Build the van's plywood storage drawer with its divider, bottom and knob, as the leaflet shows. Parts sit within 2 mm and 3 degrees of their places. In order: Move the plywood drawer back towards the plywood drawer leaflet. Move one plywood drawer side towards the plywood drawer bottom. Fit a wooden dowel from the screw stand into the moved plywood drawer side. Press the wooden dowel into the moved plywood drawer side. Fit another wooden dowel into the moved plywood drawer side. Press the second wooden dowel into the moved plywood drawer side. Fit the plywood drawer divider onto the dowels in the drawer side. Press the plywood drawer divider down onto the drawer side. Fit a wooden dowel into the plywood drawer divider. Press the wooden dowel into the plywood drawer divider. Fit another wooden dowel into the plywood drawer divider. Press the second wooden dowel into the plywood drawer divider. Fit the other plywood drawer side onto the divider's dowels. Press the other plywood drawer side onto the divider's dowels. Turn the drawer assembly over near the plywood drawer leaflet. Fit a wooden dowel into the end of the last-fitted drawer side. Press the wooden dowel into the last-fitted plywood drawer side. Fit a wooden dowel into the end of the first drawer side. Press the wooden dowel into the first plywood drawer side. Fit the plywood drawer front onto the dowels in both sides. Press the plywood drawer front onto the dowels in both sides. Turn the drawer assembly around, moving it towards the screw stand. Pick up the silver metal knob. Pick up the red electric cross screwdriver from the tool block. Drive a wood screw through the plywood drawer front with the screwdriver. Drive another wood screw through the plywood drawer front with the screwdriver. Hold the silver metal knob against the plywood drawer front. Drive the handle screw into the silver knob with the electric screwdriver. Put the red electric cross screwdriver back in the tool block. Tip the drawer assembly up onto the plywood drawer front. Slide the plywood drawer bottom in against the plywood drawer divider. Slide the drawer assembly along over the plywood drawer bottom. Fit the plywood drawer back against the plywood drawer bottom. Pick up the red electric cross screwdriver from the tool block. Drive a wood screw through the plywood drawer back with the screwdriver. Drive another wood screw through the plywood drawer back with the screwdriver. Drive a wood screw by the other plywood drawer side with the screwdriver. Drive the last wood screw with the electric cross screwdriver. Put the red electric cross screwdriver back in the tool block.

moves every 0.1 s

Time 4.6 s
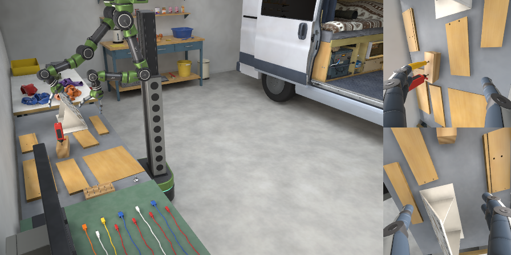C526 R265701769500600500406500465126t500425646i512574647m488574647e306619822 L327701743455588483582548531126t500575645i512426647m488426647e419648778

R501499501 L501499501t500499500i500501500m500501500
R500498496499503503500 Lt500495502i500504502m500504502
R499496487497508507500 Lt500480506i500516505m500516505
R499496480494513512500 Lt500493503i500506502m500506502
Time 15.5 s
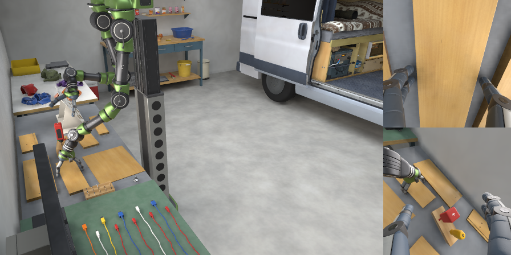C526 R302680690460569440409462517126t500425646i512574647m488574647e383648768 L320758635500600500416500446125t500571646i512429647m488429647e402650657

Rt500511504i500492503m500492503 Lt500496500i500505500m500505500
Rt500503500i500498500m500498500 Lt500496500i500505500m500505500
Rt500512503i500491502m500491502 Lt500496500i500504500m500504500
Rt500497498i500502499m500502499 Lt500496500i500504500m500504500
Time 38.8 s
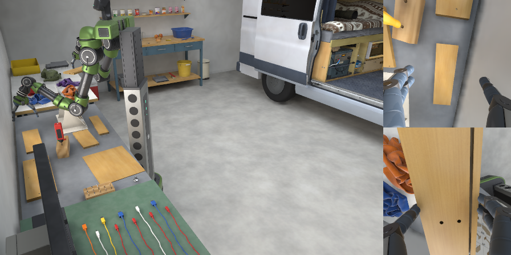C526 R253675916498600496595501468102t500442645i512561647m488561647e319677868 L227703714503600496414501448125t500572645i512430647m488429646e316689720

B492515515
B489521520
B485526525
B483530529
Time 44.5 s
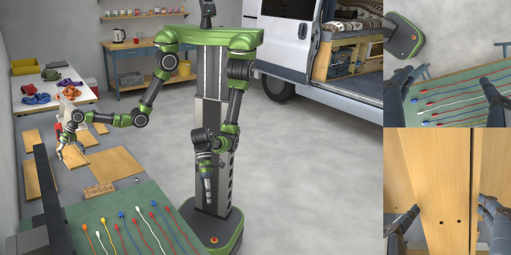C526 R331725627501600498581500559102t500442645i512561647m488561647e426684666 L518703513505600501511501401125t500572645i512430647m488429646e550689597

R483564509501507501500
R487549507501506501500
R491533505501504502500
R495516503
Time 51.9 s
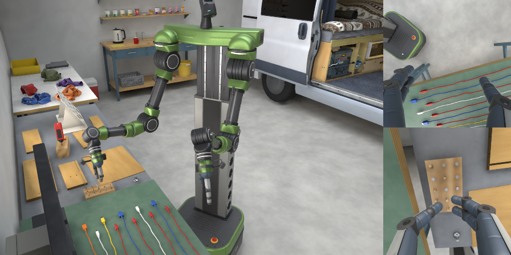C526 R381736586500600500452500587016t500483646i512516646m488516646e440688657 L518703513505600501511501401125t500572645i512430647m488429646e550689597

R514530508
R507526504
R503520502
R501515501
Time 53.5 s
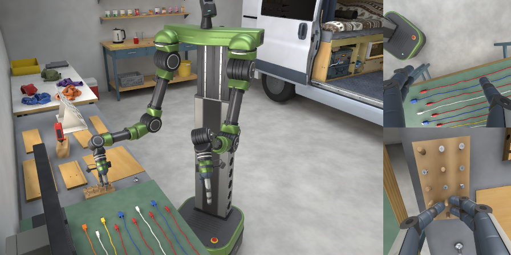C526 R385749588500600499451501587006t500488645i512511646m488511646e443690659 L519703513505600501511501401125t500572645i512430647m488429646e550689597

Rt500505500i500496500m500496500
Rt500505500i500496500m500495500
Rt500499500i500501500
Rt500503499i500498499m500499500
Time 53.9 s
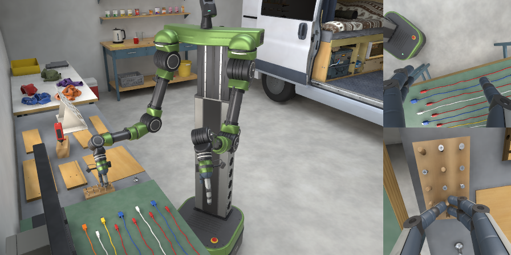C526 R385749588500600499451501587000t500491646i512510647m488507647e443690659 L519703513505600501511501401125t500572645i512430647m488429646e550689597

Rt500506497i500495497m500498498
Rt500509496i500492497m500496497
hold
R501495501m500498499
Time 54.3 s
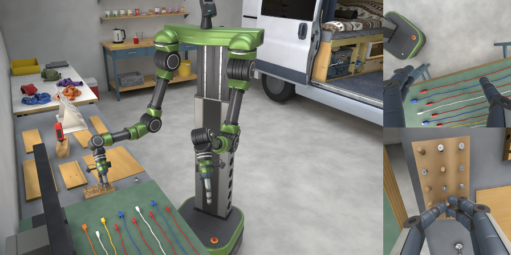C526 R385750588500600500451500587000t500492645i512509646m488503644e443690659 L519703513505600501511501401125t500572645i512430647m488429646e550689597

R501489501
R500483501
R500480500i500492497
R502472499
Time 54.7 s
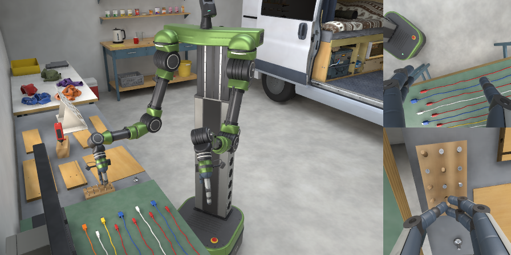C526 R385745588500600500451500587000t500493644i512510647m488503644e443690659 L518703513505600501511501401125t500572645i512430647m488429646e550689597

R504464497
R506464495
R506469495
R505480496
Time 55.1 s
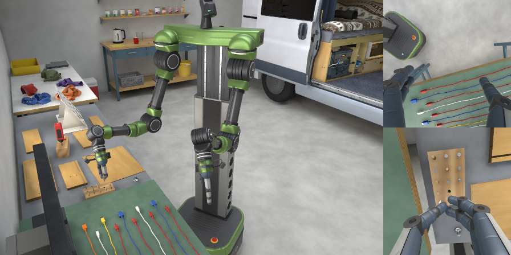C526 R387734587500600500451500587000t500493644i512510647m488503644e443689658 L519703513505600501511501401125t500572645i512430647m488429646e550689597

R503489498
hold
R501498501
Rt500505498
hold
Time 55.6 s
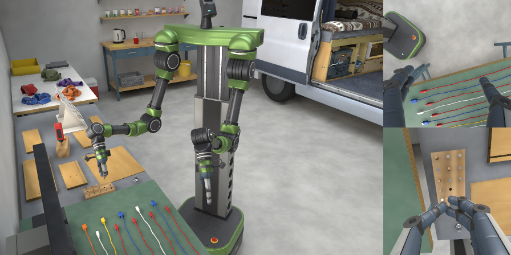C526 R387731586500600500451500587000t500493644i512510647m488503644e443689658 L519703513505600501511501401125t500572645i512430647m488429646e550689597

hold
B500498500
B499491500
B497481500
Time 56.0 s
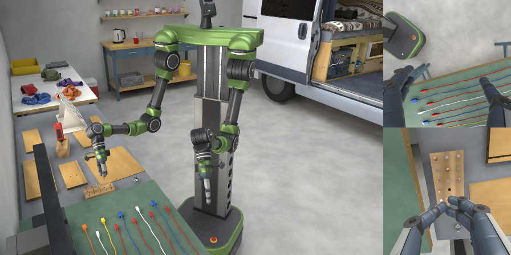C526 R386731587500600500451500587000t500493645i512510647m488503644e442689659 L517703514504600502511501401125t500572645i512430647m488429646e548689598

Ri500491496 B495469501
B493458501
B492450500
B491444500
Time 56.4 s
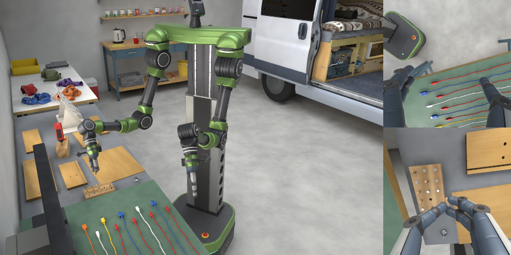C526 R370731599500600500451500587000t500493645i512509646m488503644e428689669 L501703527505600501512501401125t500572645i512430647m488429646e535689608

B491441501
B491439501
B491440501
B491442501
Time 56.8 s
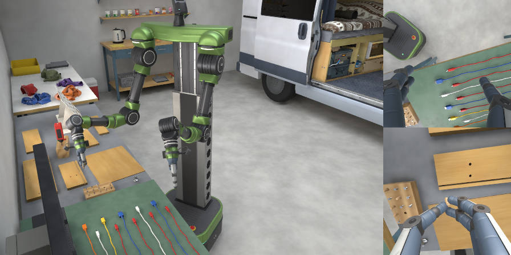C526 R349731615500600500451500587000t500493645i512509646m488503644e407689685 L480703543505600501512501401125t500572645i512430647m488429646e514689624

B492448501
B493455500
B494463500
B496473500
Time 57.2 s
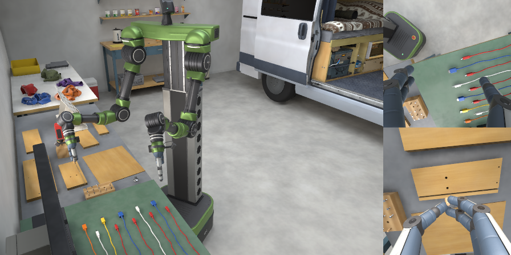C526 R333731627501600500451501587000t500493645i512509646m488503644e390689697 L465703555505600501512500401125t500572645i512430647m488429646e497689637

B498485500
hold
hold
hold
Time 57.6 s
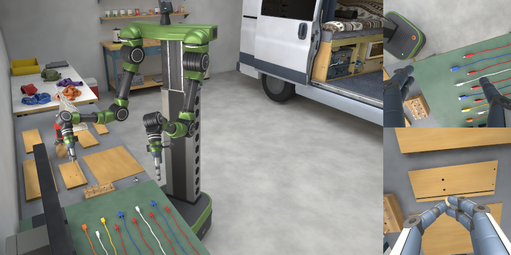C526 R332731627500600500451500587000t500493645i512509646m488503644e387689700 L464703555505600501512501401125t500572645i512430647m488429646e494689639

hold
hold
hold
hold
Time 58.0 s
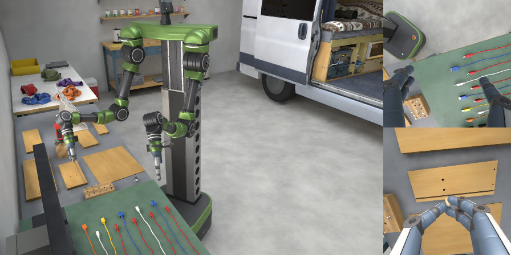C526 R332731628500600500451500587000t500493645i512509646m488503644e387689700 L463703556505600501512501401125t500572645i512430647m488429646e494689639

hold
hold
R503511499
R504524498
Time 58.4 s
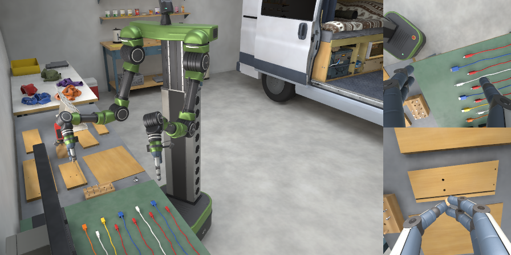C526 R332733627500600500451500587000t500493645i512509646m488503644e387689700 L463703555505600501512501401125t500572645i512430647m488429646e494689639

R506537497500501500500
R507542496500501501500
R506536496
R504526498
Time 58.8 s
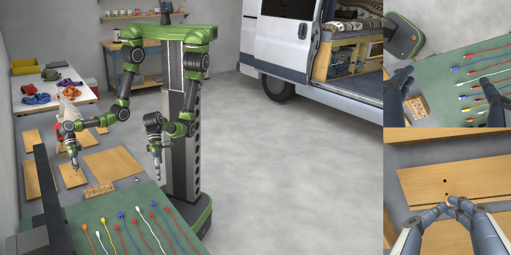C526 R334745626500600500452500587000t500493645i512509646m488503644e389690700 L463703555505600501512501401125t500572645i512430647m488429646e494689639

R502514500
R501506501
hold
hold
hold
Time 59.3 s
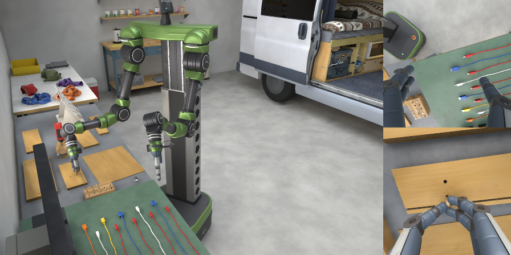C526 R334749626500600500452500588000t500493645i512509646m488503644e389690700 L463703555505600501512501401125t500572645i512430647m488429646e494689639

R501502499504500505500i500490496
R502504499508500509500
R503505498508500510500
R502504499506500508500
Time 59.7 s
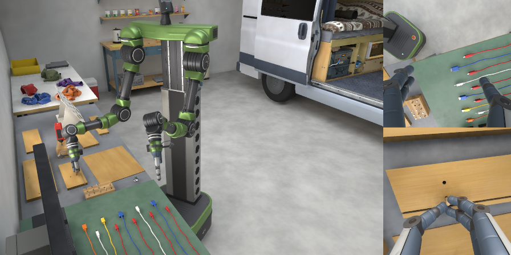C526 R334750625492599507452490587000t500493645i512509646m488503644e390690699 L463703555505600501512501401125t500572645i512430647m488429646e494689639

R502504500
R501504501
R500504501
hold
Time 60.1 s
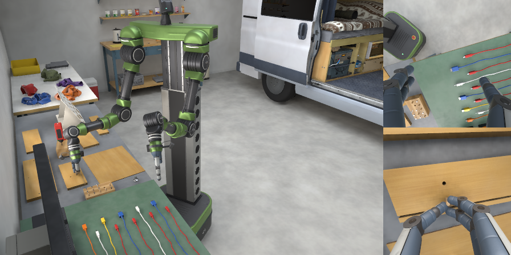C526 R334752625488599510452486587000t500493645i512509646m488503644e391690699 L463703555505600501512501401125t500572645i512430647m488429646e494689639

R501501501
hold
hold
R501503501
R501504501t500504499
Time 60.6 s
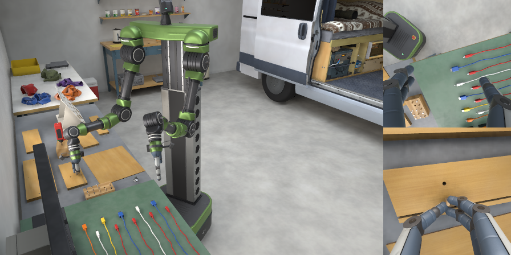C526 R334752625488599509453486587000t500493644i512509646m488503644e391690699 L463703555505600501512501401125t500572645i512430647m488429646e494689639

R501504501
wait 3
Rt500503499i500493497
Rt500501500i500497499m500499500
Rt500499500i500501500m500501500
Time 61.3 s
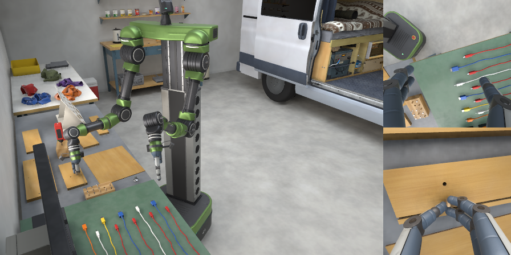C526 R334753625488599509453486587000t500492645i512509646m488503644e391690699 L463703555505600501512501401125t500572645i512430647m488429646e494689639

Rt500498500i500502500m500503500
Rt500497500i500503500m500504500
Rt500496500i500504500m500505500
Rt500492500i500508500m500509501
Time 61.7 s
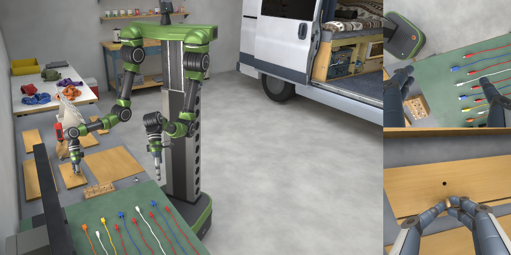C526 R334753625488599510452486587005t500488645i512513647m488508644e391690699 L463703555505600501512501401125t500572645i512430647m488429646e494689639

Ri500506500m500509502
Ri500503500m500507502
Rm500504501
R500498501t500499500i500499500
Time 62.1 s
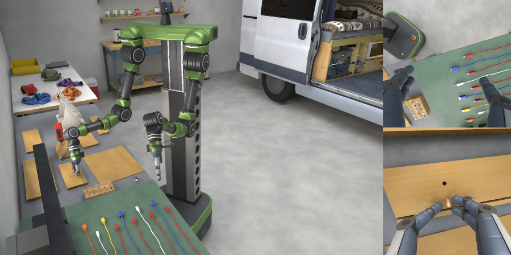C526 R334753625488599510452486587017t500482645i512518647m488516646e391690699 L463703555505600501512501401125t500572645i512430647m488429646e494689639

R498492503499500499500m500502500
R496485505497500497500
R491484509494500492500
R488487513491500489500
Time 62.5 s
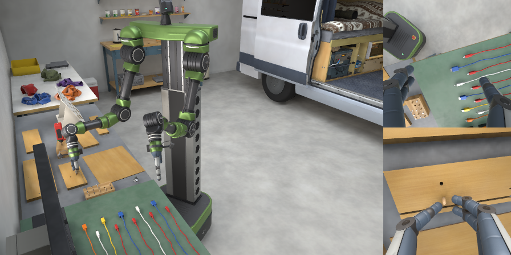C526 R333749627494600505452493587018t500482645i512517647m488517646e390690700 L463703555505600501512501401125t500572645i512430647m488429646e494689639

R489496511493500491500
R494504506
R499509502
R500512501
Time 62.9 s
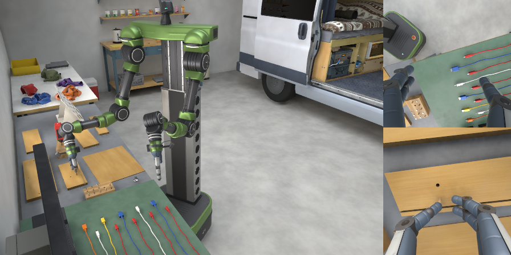C526 R331749629500600500451500587018t500482645i512517647m488517646e387690701 L464703556505600501512501401125t500572645i512430647m488429646e494689639

R500514501
R499516502t500500501
R499515502
R499513503501501500500t500498502
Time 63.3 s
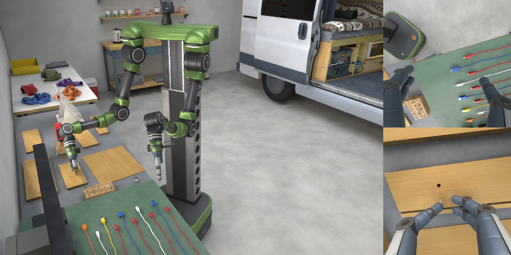C526 R331751628500600498451502587016t500484644i512517647m488517646e387689700 L464703556504600501512501401125t500572645i512430647m488429646e494689639

Rt500497503
hold
Rt500496503
Rt500495504
hold
Rt500494504
hold
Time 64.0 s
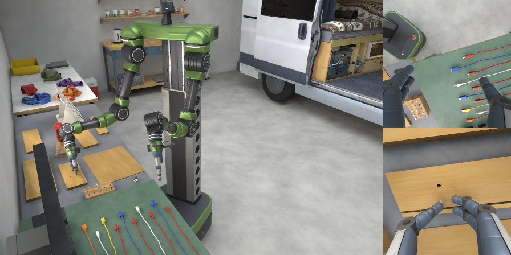C526 R331750628501600498452503587016t500484645i512517647m488517646e387689701 L464703555504600501512501401125t500572645i512430647m488429646e494689639

R498512503t500496502m500501500
R499503503t500501500i500497499m500498499
R500492503t500504499i500496499m500496499
R505481499502499501500
R514472493501496501500t500505498
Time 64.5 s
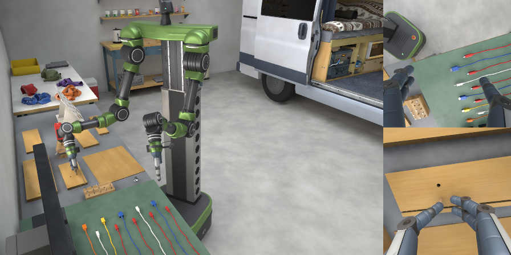C526 R331749628501600499452501588011t500486644i512514646m488514645e388690701 L463703555505600501512501401125t500572645i512430647m488429646e494689639

R533476483500492501500t500497501i500502501m500502501
R549485473500488501500
R561494465500486500500m500502501
R564497462500485500500
